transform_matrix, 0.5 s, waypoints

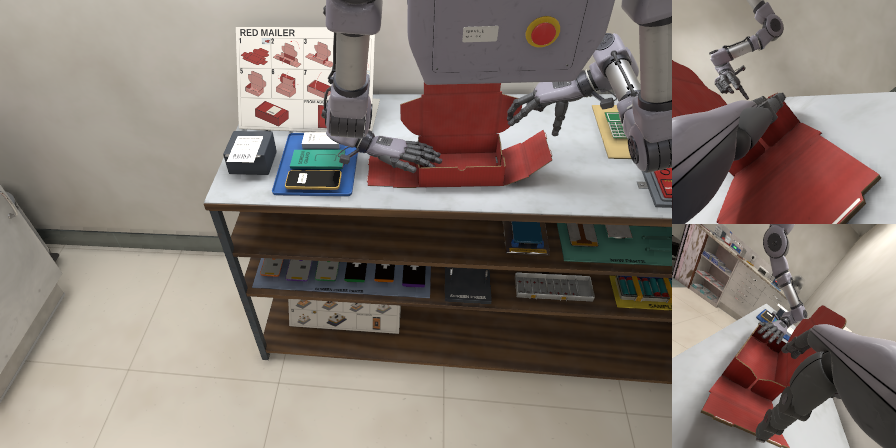R 314 -168 142, 3 32 -95, 5 95 32, 96, tips 15 -12 123, 26 104 125, 5 106 125, -11 40 66, -27 37 60. L 288 147 -9, -14 -46 -87, 20 85 -48, 28, tips 56 -104 74, 30 -140 99, 5 -153 102, -20 -144 98, -44 -122 85. Base. Camera -861 133 987, 69 14 -71, 10 -99 -9
right matrix: -0.998 0.054 0.025 0.314 0.060 0.947 0.317 -0.168 -0.007 0.318 -0.948 0.142; gripper: 0.096; thumb: 0.015 -0.012 0.123; index: 0.026 0.104 0.125; middle: 0.005 0.106 0.125; ring: -0.011 0.040 0.066; little: -0.027 0.037 0.060
left matrix: -0.969 0.203 -0.140 0.288 0.245 0.851 -0.465 0.147 0.025 -0.484 -0.874 -0.009; gripper: 0.028; thumb: 0.056 -0.104 0.074; index: 0.030 -0.140 0.099; middle: 0.005 -0.153 0.102; ring: -0.020 -0.144 0.098; little: -0.044 -0.122 0.085
base: 0.000 0.000 0.000

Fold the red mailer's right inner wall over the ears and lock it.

right matrix: -0.999 0.036 0.018 0.308 0.040 0.946 0.323 -0.201 -0.005 0.323 -0.946 0.131; gripper: 0.078; thumb: 0.015 0.001 0.124; index: 0.024 0.090 0.125; middle: 0.005 0.092 0.125; little: -0.027 0.037 0.059
left matrix: -0.969 0.179 -0.169 0.283 0.237 0.864 -0.443 0.149 0.067 -0.470 -0.880 -0.017; gripper: 0.027; thumb: 0.056 -0.105 0.074; index: 0.030 -0.140 0.101; middle: 0.005 -0.154 0.102; ring: -0.021 -0.144 0.097; little: -0.042 -0.116 0.092
